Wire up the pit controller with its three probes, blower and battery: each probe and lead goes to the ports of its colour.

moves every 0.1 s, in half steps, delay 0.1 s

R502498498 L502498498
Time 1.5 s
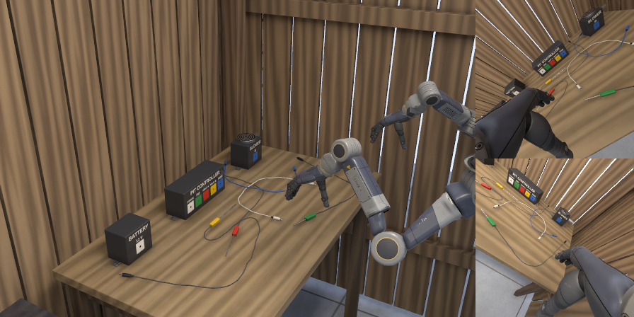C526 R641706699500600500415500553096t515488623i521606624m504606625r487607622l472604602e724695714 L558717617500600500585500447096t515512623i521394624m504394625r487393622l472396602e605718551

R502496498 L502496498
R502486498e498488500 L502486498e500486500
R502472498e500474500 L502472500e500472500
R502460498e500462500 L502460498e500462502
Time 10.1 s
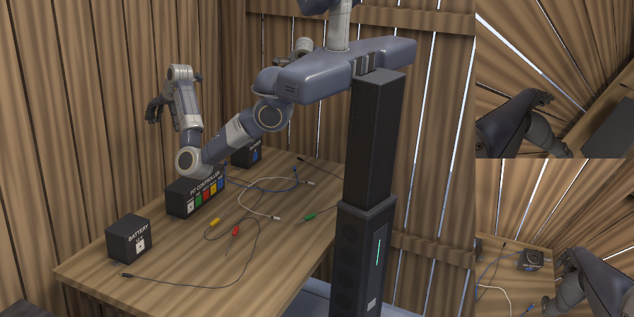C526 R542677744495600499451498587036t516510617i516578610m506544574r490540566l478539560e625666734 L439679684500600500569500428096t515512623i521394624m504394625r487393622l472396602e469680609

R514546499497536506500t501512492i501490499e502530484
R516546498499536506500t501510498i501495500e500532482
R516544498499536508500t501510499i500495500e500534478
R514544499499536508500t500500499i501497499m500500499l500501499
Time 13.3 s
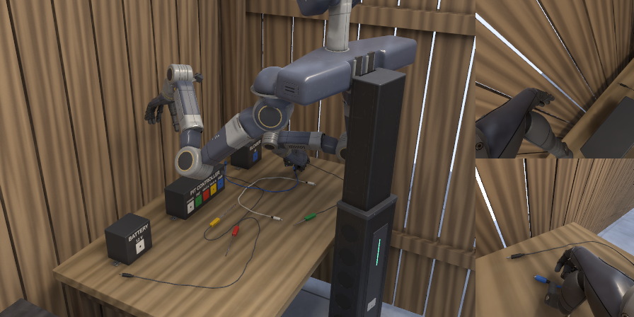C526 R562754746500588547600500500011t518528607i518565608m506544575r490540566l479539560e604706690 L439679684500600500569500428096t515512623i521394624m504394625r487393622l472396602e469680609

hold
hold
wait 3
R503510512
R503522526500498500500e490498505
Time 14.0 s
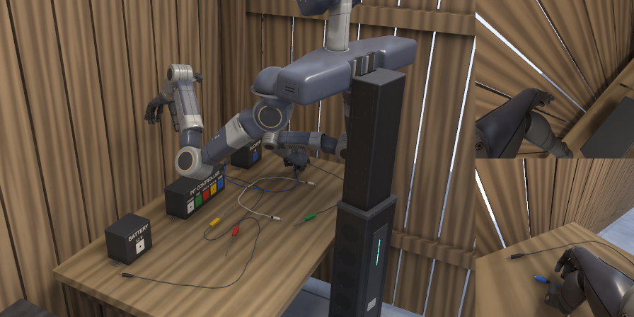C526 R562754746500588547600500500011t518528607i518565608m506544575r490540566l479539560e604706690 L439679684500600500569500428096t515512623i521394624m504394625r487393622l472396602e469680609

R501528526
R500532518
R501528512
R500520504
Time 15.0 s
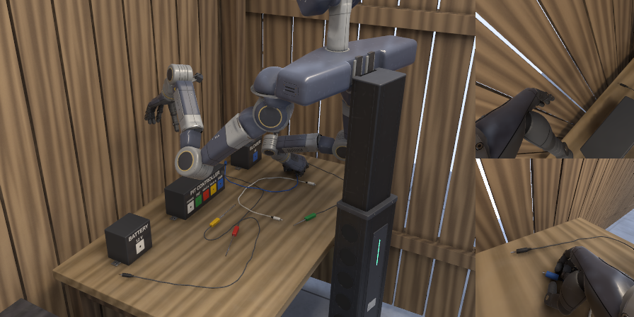C526 R561762752500588547600500501011t518528606i518565608m506544575r490540566l479539560e601705693 L439679684500600500569500428096t515512623i521394624m504394625r487393622l472396602e469680609

Ri500495500
Ri501495500
Rt500502500i501495500
Rt500502500i501495500
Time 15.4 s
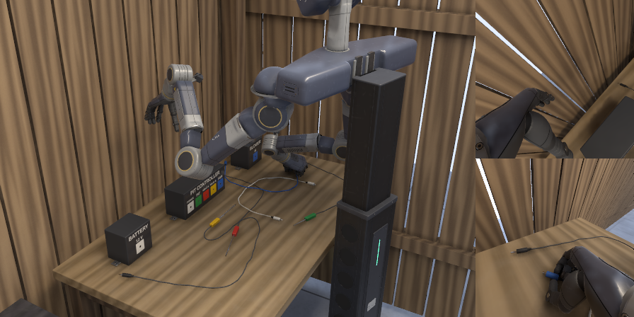C526 R561762752500588547600500501003t518533606i518559608m506544575r490540566l479539560e601705693 L439679684500600500569500428096t515512623i521394624m504394625r487393622l472396602e469680609

Rt499500500i500499500
Rt500501499i500498499m500500499r500500499
Rt500504498i500496497m500500497r500500497l500500498
Rt501506497i501494496l500500497
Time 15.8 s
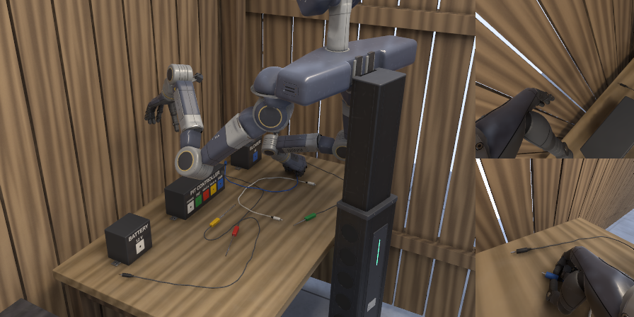C526 R562762752500588547600500501002t518533606i519557608m506544574r490540566l479539559e601705693 L439679684500600500569500428096t515512623i521394624m504394625r487393622l472396602e469680609

Ri501495497m500500497r500500497
Rt500504499i501496499m500500497r500500497l501501497
Rt499502500i500497500m500500497r500500497
Rm500500497r500500497l500500498
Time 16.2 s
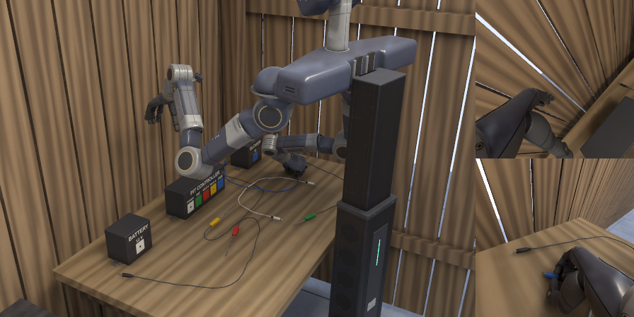C526 R562762752500588547600500501001t518534606i519556608m506544570r490540561l479540555e601705693 L439679684500600500569500428096t515512623i521394624m504394625r487393622l472396602e469680609

R502500500t500503499m500500497l500500498
R502496500t500505498i501495498m500500497r500501498
R500476500500496502500t500507497i501493496m500500497r500501498l500501498
R496454500500492502500t500506497i501494496m500500497
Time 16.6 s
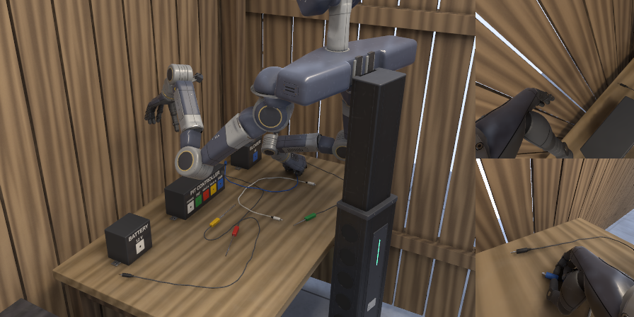C526 R561760752499588547600500503000t517534606i519556608m506544566r491541559l479540553e602705692 L439679684500600500569500428096t515512623i521394624m504394625r487393622l472396602e469680609

R486448503500484500500t501503498i501496498r499501498
R476454504500472500500m500501498l500501499
R471460507502466500500m500501499r499501499
R469464509502464500500r500501499
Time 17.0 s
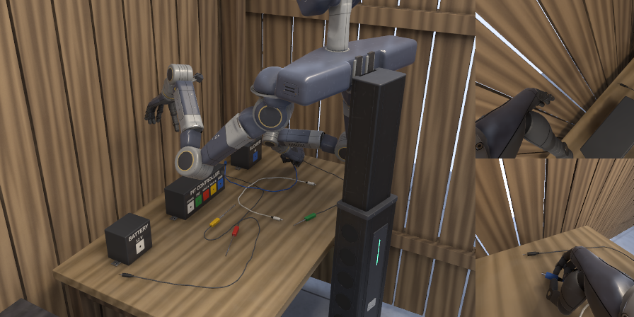C526 R556750753490588546598500521001t518534606i519556608m506545563r490542557l478541552e604706690 L439679684500600500569500428096t515512623i521394624m504394625r487393622l472396602e469680609

R469470509500462500500
R469476507500462500500e514500497
R469486507500462500500
R469496509500464500500
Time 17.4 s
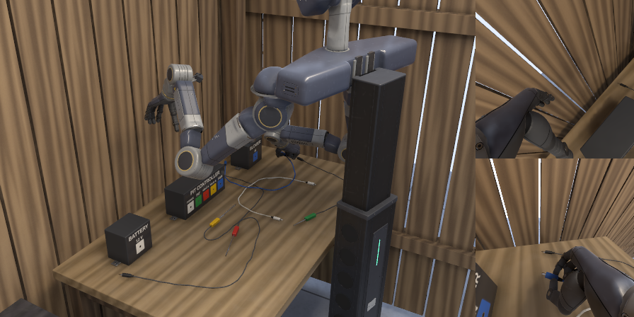C526 R549745755479588542589500545001t518534606i519556608m506545563r490542556l478541551e606706689 L439679684500600500569500428096t515512623i521394624m504394625r487393622l472396602e469680609

R469506507502464500500
R469512507502462502500
R471516509500462502500
R469516509500464500500
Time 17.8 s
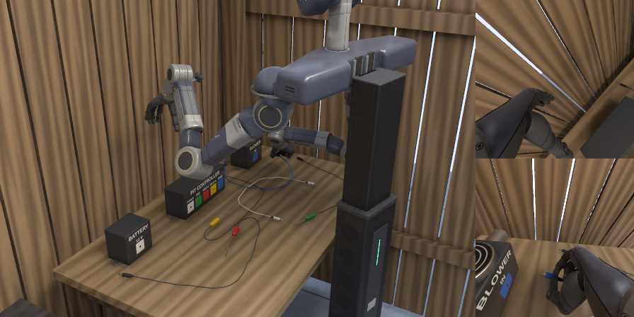C526 R541747756468588534573500569001t518534606i519556608m506545563r490542556l478541551e608707685 L439679684500600500569500428096t515512623i521394624m504394625r487393622l472396602e469680609

R467520509500466500500t500505498i501495497
R467522513500470502500t500503499i501496498e504494524
R467520515500482502500t500504498i501495497
R472518517500492500500t500505498
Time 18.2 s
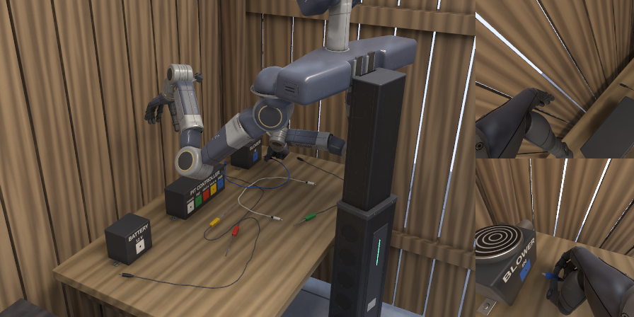C526 R533752759461588525555500584001t518534606i519556608m506545563r490542556l478541551e609706686 L439679684500600500569500428096t515512623i521394624m504394625r487393622l472396602e469680609

R483510508t500504498r500501499
R496502502t500503498i500496498r500501500
R502498498
hold
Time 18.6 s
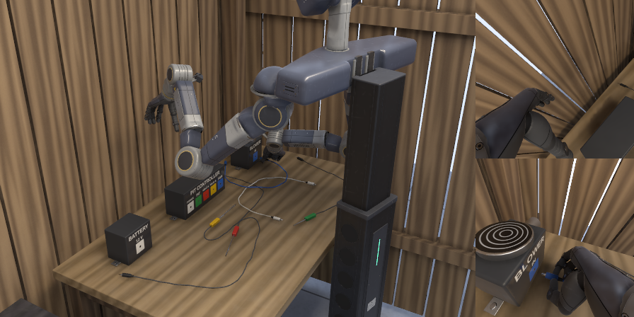C526 R530754761460588524553500585001t518534606i519556608m506545563r490543556l478541551e608705693 L439679684500600500569500428096t515512623i521394624m504394625r487393622l472396602e469680609

hold
hold
R494498505500504498500
R487496509498506496500
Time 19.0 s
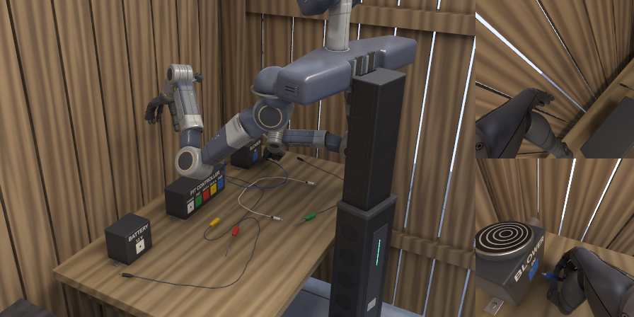C526 R530754761461589525553500585001t518534606i519556608m506545563r490543556l478541551e608705692 L439679684500600500569500428096t515512623i521394624m504394625r487393622l472396602e469680609

R483496512498506498500
R485498510
R487498507500502500500
R490498503
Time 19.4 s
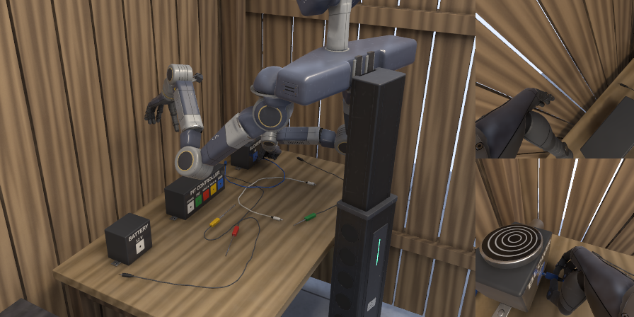C526 R526754763463589525556500583001t518534606i519556608m506545563r490543556l478541551e604703699 L439679684500600500569500428096t515512623i521394624m504394625r487393622l472396602e469680609

R494496503500502500500
R498498500t501504498i501495497
Rt501505498i501494497
Rt501506497i501493496
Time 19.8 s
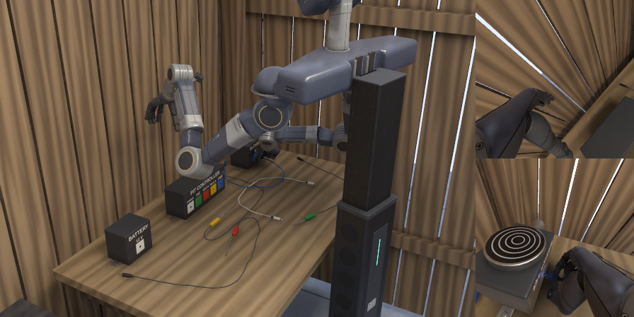C526 R525753764463590525557500582001t517535606i519556608m506545563r490543556l478541551e602702701 L439679684500600500569500428096t515512623i521394624m504394625r487393622l472396602e469680609

Rt502509496i502491495
R498498500t503516491i504484489m500500501r500499501
R496498502500500498500t504523486i505479484
R494498503500500496500t504523485i505479483r499500500
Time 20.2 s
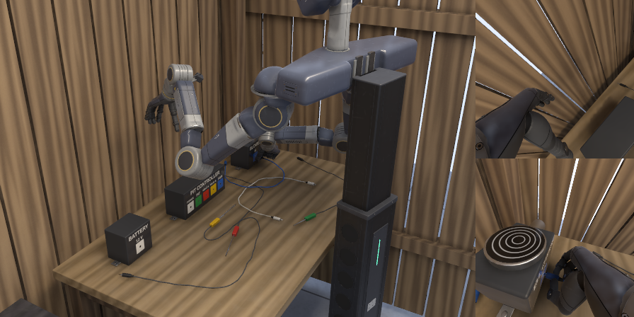C526 R525753764464590525557500582000t517535606i519556608m506545564r490542557l478541551e602702701 L439679684500600500569500428096t515512623i521394624m504394625r487393622l472396602e469680609

R490496505498502496500t504524485i505478483m500500499
R489496507498502496500r500501499
R489496507498502496500
R489496507498504496500
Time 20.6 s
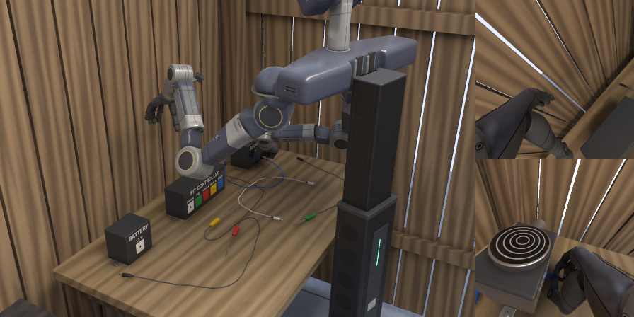C526 R524753764468591524559500581000t517536606i519556608m506545563r490543556l478541551e598700705 L439679684500600500569500428096t515512623i521394624m504394625r487393622l472396602e469680609

R486496505
R487494507500502498500i506477482
R487494507500502498500
hold
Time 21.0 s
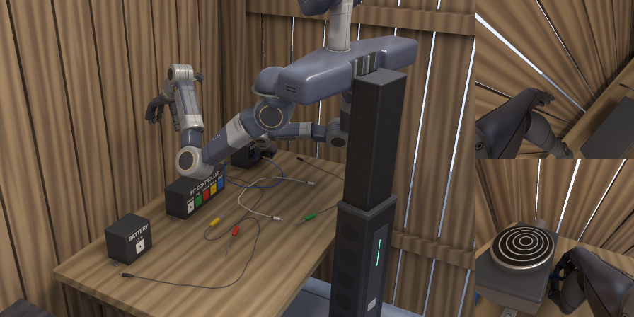C526 R523753765471593524561499579000t515536606i518557609m506545563r490543556l478541551e595699706 L439678684500600500569500428096t515512623i521394624m504394625r487393622l472396602e469680609

hold
R496498504507496509500
R504500500510492515500
R506500499507490511500
